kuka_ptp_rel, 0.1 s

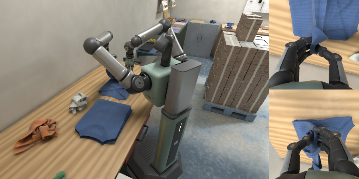R joints 146 -3 -100 107 -70 48 76, 350 67 1034, 9 -16 -98, -54 82 -18, 5, tips 0 -9 143, 23 5 144, 0 14 147, -23 8 145. L joints 140 33 -123 101 -69 39 99, 535 178 1033, 8 -15 -99, -54 83 -17, 7, tips 0 11 143, 23 -11 145, 0 -14 147, -23 -10 145. Torso joints 597. Base. Camera -583 766 1635, 65 -52 -55, -61 -79 3

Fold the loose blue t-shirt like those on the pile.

R: PTP_REL {A1 0.12, A2 -0.35, A3 0.15, A4 -0.21, A5 -0.07, A6 0.13, A7 0.13}
R: GRIP(0.0)
L: PTP_REL {A1 0.18, A2 0.42, A3 -0.02, A4 0.35, A5 -0.03, A6 -0.07, A7 -0.05}
L: GRIP(0.0)
SET_base({forward 0.4, left -0.5, turn_left -0.01})
